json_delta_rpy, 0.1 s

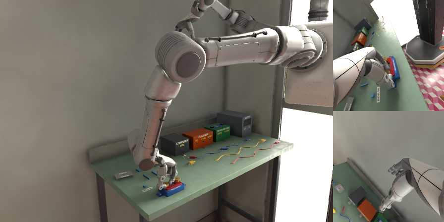R 618 10 564, 0 0 -100, 100 0 0, 104, tips 9 -10 133, 25 112 135, 7 113 135, -11 113 131. L 453 412 31, 0 0 -100, 10 100 0, 5, tips 17 -36 122, 19 -65 122, 7 -48 68, -11 -46 60. Camera -36 1087 522, 57 -79 -23, -82 -58 -2

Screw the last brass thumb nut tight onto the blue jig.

{"right": {"position": {"x": 0.4, "y": -0.2, "z": -0.1}}, "left": {"grip": 0.06, "thumb": {"thumb_x": -0.4, "thumb_y": 1.2, "thumb_z": -0.6}, "index": {"index_x": -0.8, "index_y": -1.7, "index_z": -0.2}}}
